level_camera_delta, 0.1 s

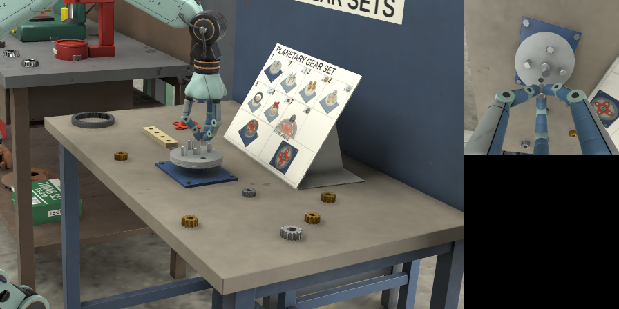R -40 510 1674, 0 100 0, 98 0 22, 7, tips 0 -12 146, 10 6 146, -9 5 146. Base. Camera 619, 2 32 95, 100 -5 0

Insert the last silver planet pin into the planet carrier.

R501520499500500499493t500508496i490494494m510494494
